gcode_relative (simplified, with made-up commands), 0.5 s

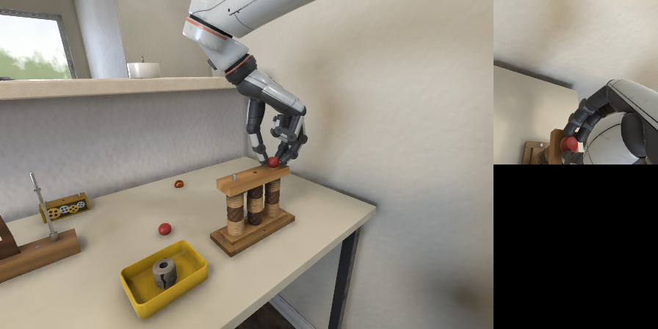R 548 -109 182, 1 0 -100, -43 -90 -1, 23, tips 19 44 176, 35 87 178, 8 90 178, -15 61 79, -31 60 72. Base. Camera 186 276 360, 72 -60 -36, -65 -76 -1

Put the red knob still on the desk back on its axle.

G91 G1 X20.8 Y42.6 Z36.4 A0.1 B0.1 C20.9 S43.8
M100 (thumb) 0.9 -9.7 0.0
M100 (index) -0.9 12.3 0.1
M100 (middle) 0.0 9.1 -0.1
M100 (ring) -0.4 -3.0 8.0
M100 (little) 0.9 -4.8 7.5
